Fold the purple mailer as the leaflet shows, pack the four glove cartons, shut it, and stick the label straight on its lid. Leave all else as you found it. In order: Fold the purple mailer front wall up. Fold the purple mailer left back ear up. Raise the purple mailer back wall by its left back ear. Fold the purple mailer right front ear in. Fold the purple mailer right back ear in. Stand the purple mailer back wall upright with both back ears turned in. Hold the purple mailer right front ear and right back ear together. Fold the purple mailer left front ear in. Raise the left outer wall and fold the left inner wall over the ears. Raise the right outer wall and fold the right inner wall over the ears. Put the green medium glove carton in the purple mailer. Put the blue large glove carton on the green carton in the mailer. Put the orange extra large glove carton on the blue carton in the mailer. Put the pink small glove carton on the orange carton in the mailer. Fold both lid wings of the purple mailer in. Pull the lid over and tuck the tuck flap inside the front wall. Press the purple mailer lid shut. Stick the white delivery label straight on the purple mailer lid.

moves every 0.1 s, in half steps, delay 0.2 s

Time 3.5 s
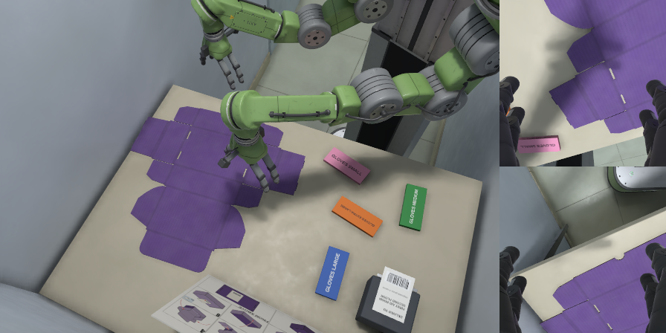C562 R460738465500600500568500427126t518426647i518574647m482574647r482426647e532703471 L485726370500600500432500573126t518574647i518426647m482426647r482574647e559679387

R503498499 L503498499
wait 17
R503502504503498499500 L505502496497500501500t500499500i500501500m500501500r500499500
R497520514519492498500t500506500i500494500m500494500r500506500 L507514472488506501500t500494500i500506500m500506500r500494500
R493538528537484499500t500512500i500489500m500489500r500511500 L510524445478510500500t500488500i500512500m500512500r500488500
R486542531546480499500t500511500i500489500m500489500r500511500 L510530431471512499500t500489500i500511500m500511500r500489500
R479538528547478500500t500509499i500490499m500490499r500510499e490512488 L510530429469514500500t500491500i500511500m500511500r500489500
R472530524548474502500t500506500i500489500m500489500r500511500 L509528430467516499500t500494500i500511500m500511500r500489500
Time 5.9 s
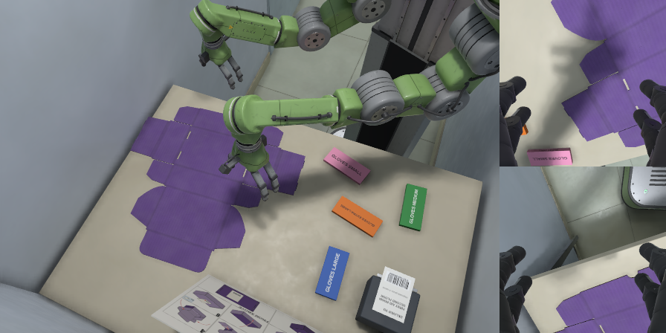C562 R459744470501598518574511434114t518435647i518565647m482565647r482435647e531705470 L486730362500599489436508576113t518565647i518435647m482435647r482565647e560681387

R468522519550470503500t500505500i500489500m500489500r500511500 L508524432468518497500t500495500i500511500m500511500r500489500
R461514509551466506500t500505500i500495500m500495500r500505500 L506520431466520496500t500495500i500504500m500504500r500496500
R454508501553464507500t500507500i500496500m500496500r500504500 L507518429466520496500t500493500i500504500m500504500r500496500
R448500487556458509500t500507500i500496500m500496500r500504500 L507516429464522495500i500500499m500500499r500500499
R441492470557452511500t500504501i500486500m500486500r500514500 L504516430462526494500t500496501i500514500m500514500r500486500
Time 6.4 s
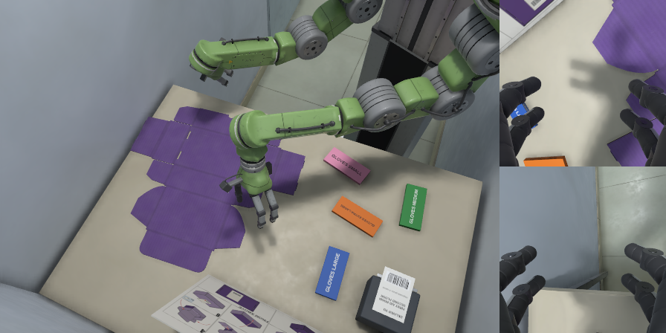C562 R449750476489580559587536467090t518446647i518552647m482552647r482448647e528709466 L487737342498592460449533579090t518554647i518448647m482448647r482552647e562687386

R435484447558448514500t500498500i500499500m500499500r500501500 L501512433462528494500t500502500i500502500m500502500r500498500
R433478421560442515500t500501500i500501500m500501500r500499500 L500508435461530493500t500499499i500502500m500502500r500498500
R436476388560434515500 L497506440460532491500t500498499i500496500m500496500r500504500
R443476356562428516500 L494504445459536488500
R458480319563420517500i500501500m500501500r500499500 L490504454459540488500
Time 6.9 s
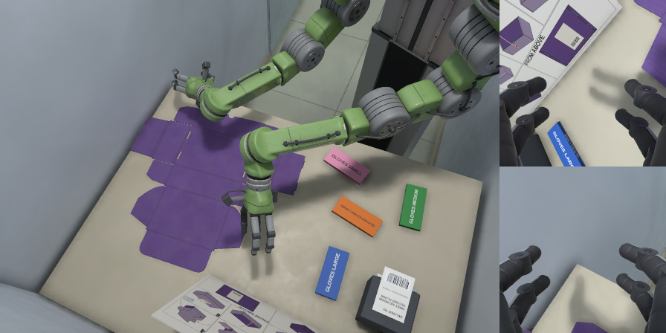C562 R430746462449538577583546532081t518450647i518547647m482547647r482453647e525714459 L487740323490574433472562573080t518550647i518454647m482454647r482546647e567695386

R472484292562416516500 L484502460457542487500
R479478287556420513500 L478484460453540487500
R472458304552428509500 L468458457446540488500
R448416347542444506500 L454426458437542490500
R421374392536458505500 L443402462433542490500
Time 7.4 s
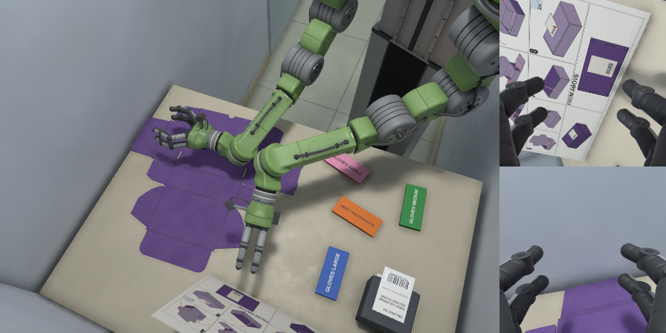C562 R418739410406495532531516594080t518451647i518548647m482548647r482452647e524718448 L481738310470545416504589546080t518548646i518452647m482452647r482548647e573703387

R413342420536464509500 L437404479433546486500
R418326431537466516500 L433422499437550479500
R433314443537470524500 L436452515441550470500
R444304451539472529500 L441478524448550462500
R461300462542474537500 L451514529454548454500
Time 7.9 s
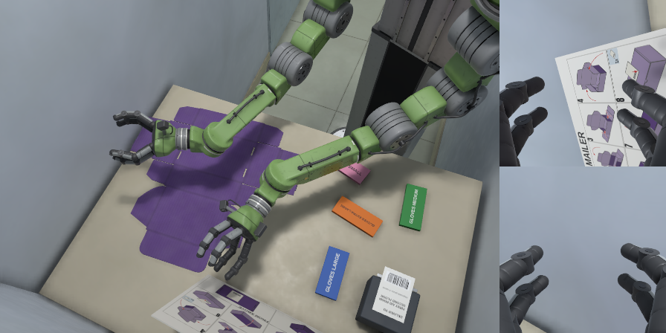C562 R398702382402481494497481598080t518451647i518548647m482548647r482452647e515709442 L463715304437503422525595483080t518548646i518452647m482452647r482548647e574706384

R477306475540476541500 L463534528460544450500
R492360489529484531500 L479536519473532461500
R503416499517492520500 L495524509486518475500
R506446501511496514500 L503520504493510483500
R506450501509496514500 L504520500495506484500
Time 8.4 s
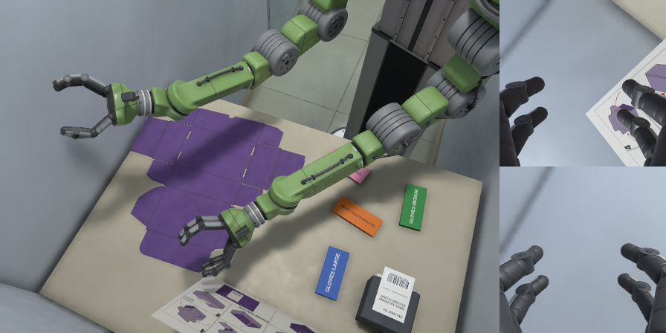C562 R390657373414461467490449585080t518451647i518548647m482548647r482452647e505696441 L452721311415509448543568441080t518548646i518452647m482452647r482548647e573701379

R506450501509496513500 L503520499495506484500
R506452501510496512500 L502518501492508485500
R506452501510498512500 L503520504492508485500
R506452501509498513500 L503520504494508486500
R508458488518496518500 L504522506494510481500
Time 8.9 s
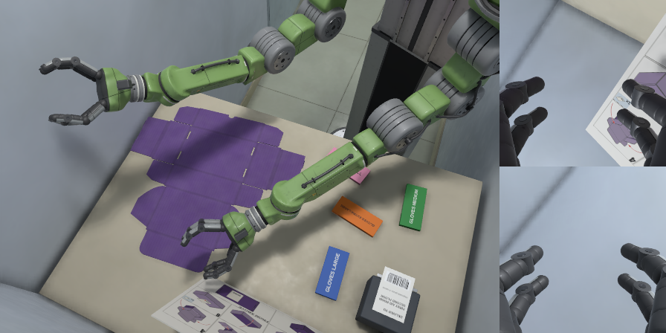C562 R391645372420455460494440580080t518451647i518548647m482548647r482452647e502694441 L452727311413518453548557433080t518548646i518452647m482452647r482548647e572694377

R510470467538494526500 L511534505497512471500e501506494
R512486450557496534500e473520491 L518542505499512463500e503506495
R508538428574496536500e482500495 L520538508502512461500e501500494
R504588408586492535500e487490495 L518520514507512470500e500496496
R503626411592490531500 L518510518510512476500e500494496
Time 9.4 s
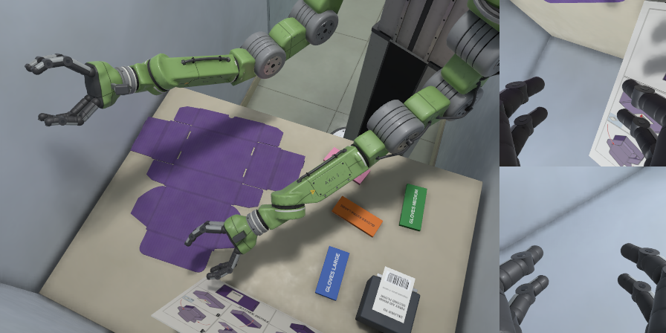C562 R393639363432455442508417555080t518451647i518548647m482548647r482452647e496697440 L454737313415537462552542426080t518548646i518452647m482452647r482548647e572693376

R502640425591488529500 L522510518510510476500e502496496
R504646444587486527500 L526506515508508475500
R507646461583484522500 L528506515506508476500
R507644481579482520500 L532504512506506476500
R509640496577480517500 L533506510506506476500
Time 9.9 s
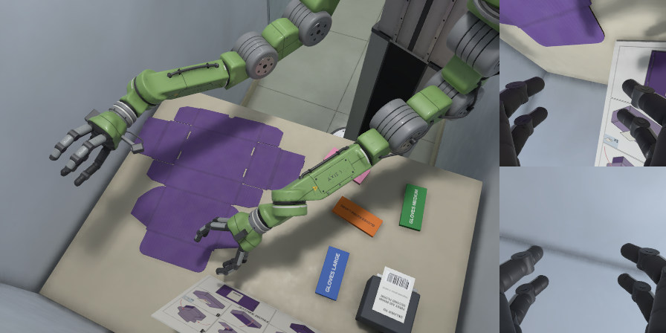C562 R394675342447499415533407481080t518451647i518548647m482548647r482452647e491694437 L460741317423558473554535424080t518548646i518452647m482452647r482548647e573692375

R511632510571478514500 L534502508505504478500
R512622520568478512500 L535502507504504479500
R513614531563478510500 L536502505503502481500
R515604541560478506500 L537500503501502480500
R515596550558478505500 L538496501501502480500
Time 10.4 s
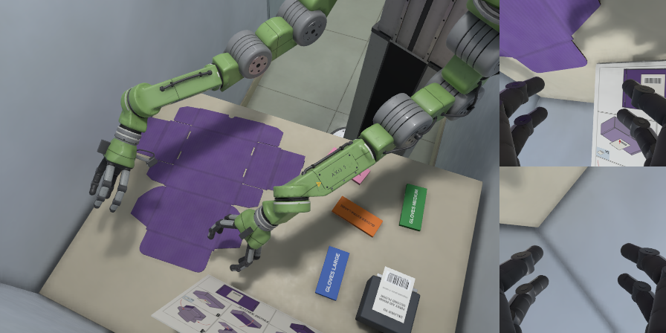C562 R396713344459548422553443437080t518451647i518548647m482548647r482452647e487690435 L469743320436574478557527423080t518548646i518452647m482452647r482548647e574687375

R516588556556476504500 L538496501501500480500
R516578560555476503500 L538496499500500482500
R516568562551478501500 L537496499499500484500
R514542543534486499500 L525498499501500489500
R507512517
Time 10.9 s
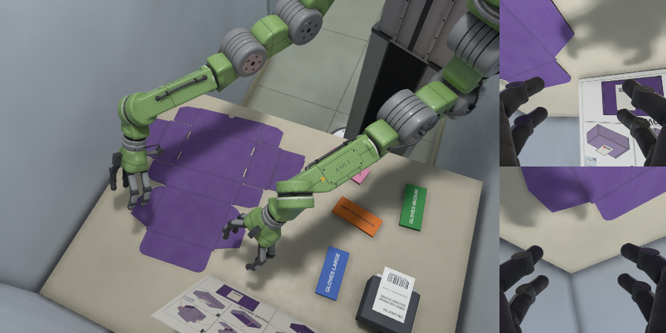C562 R400739359471581449570481431080t518451647i518548647m482548647r482452647e483686433 L479742320449584479561517422080t518548646i518452647m482452647r482548647e575684376

hold
L502498501
hold
hold
R506498501 L504498502
R508496502
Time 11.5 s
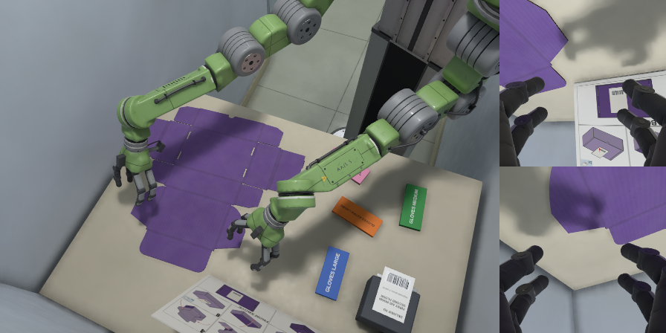C562 R401743363474586456573488432080t518451647i518548647m482548647r482452647e482685432 L481742320452585479561515422080t518548646i518452647m482452647r482548647e576683376

L504498502
hold
hold
hold
B497496502
B492487507
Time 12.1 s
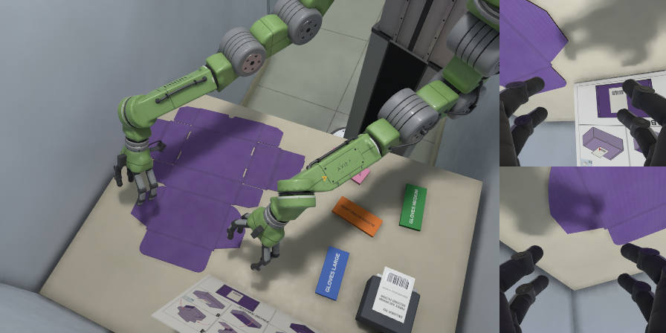C562 R401743363474586456573488432080t518451647i518548647m482548647r482452647e483685433 L481742320452585479561515422080t518548646i518452647m482452647r482548647e576683376

L503496504 B486476513
B481467518
B476459522
B472452526
B470447529
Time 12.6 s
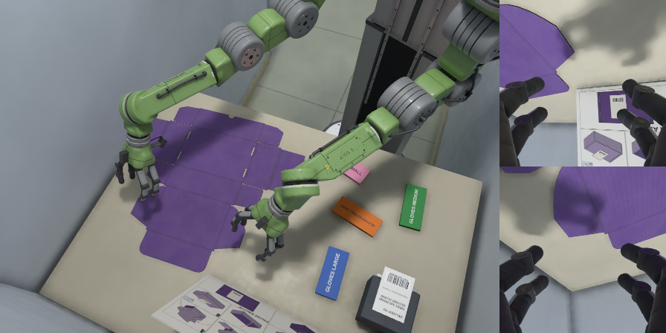C562 R402743367475586455576488436080t518451647i518548647m482548647r482452647e482685439 L484742327453585477564516425080t518548646i518452647m482452647r482548647e576683386

B469444531
B468443531
B468444530
B470447529
B473451527
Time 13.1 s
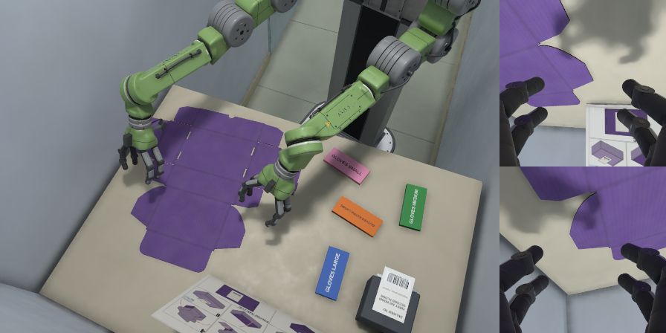C562 R404743380481586452582488444080t518451647i518548647m482548647r482452647e475685459 L490742349456585472572515433080t518548646i518452647m482452647r482548647e575683416

B476457523
B480466518
B485475514
B491485509
hold
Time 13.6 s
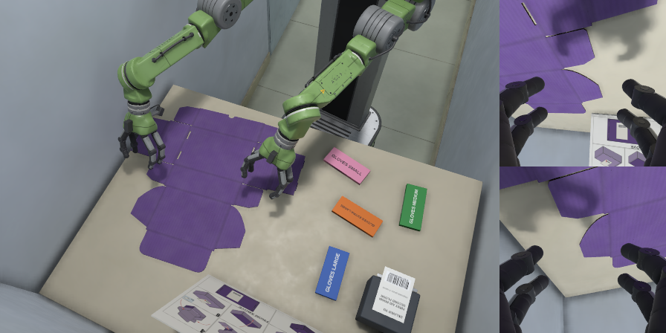C562 R403743390485586451587487452080t518451647i518548647m482548647r482452647e467685476 L491742367459585468578515439080t518548646i518452647m482452647r482548647e570683442

hold
hold
hold
hold
hold
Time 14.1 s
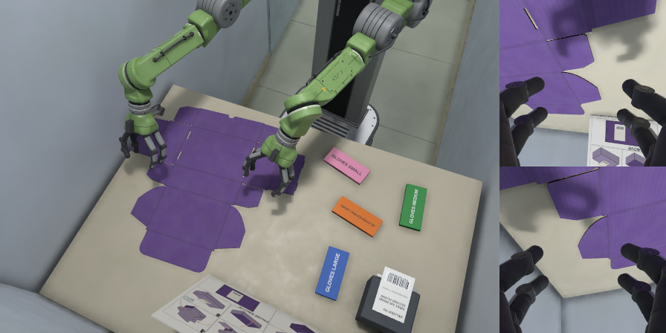C562 R404743389485586451587488453080t518451647i518548647m482548647r482452647e466685478 L493743368459585468579516440080t518548646i518452647m482452647r482548647e570683446

hold
hold
hold
hold
E503499
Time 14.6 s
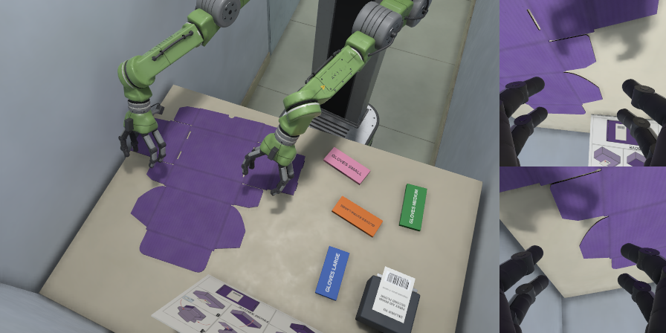C562 R404743390485586451587488453080t518451647i518548647m482548647r482452647e466685478 L492742369459585468579515440080t518548646i518452647m482452647r482548647e570683446

E519495
E543488
E562484
E560484
E540489
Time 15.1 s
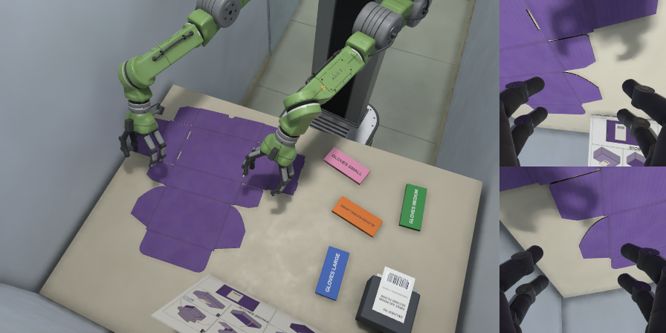C562 R404743390485586451587488453080t518451647i518548647m482548647r482452647e466685478 L492742368459585468579515440080t518548646i518452647m482452647r482548647e570683446

hold
hold
hold
hold
hold
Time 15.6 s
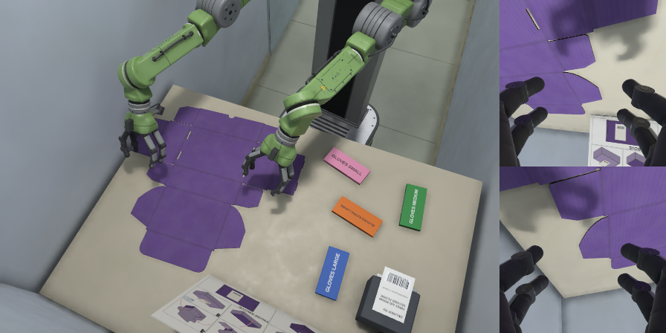C562 R404743390485586451587488453080t518451647i518548647m482548647r482452647e466685478 L492742368459585468579515440080t518548646i518452647m482452647r482548647e570683446

hold
R503526505e498494497 L500528504e496524498
R504556507 L500558507
R503570508 L500570507
R502568506 L499566506
R504562507 L500562507
R508552509 L501554509
